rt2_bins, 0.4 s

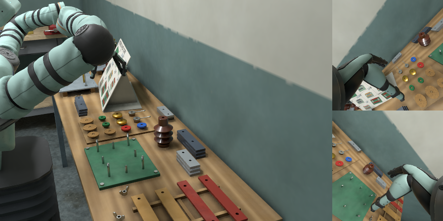R 402 -51 1144, 0 1 -100, 100 0 0, 81, tips 13 -10 103, 18 89 104, 3 90 105. L 403 272 1123, 0 0 -100, -100 0 0, 81, tips 13 10 103, 18 -89 104, 3 -90 105. Base. Camera 169 -1145 1493, 34 85 -40, 93 -38 -2

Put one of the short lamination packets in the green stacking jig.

0 128 133 128 127 128 128 0 128 128 128 128 128 128 128 128 128 128 133 127 127 128 128 0 128 128 128 128 128 128 128 128 128 128 126 128
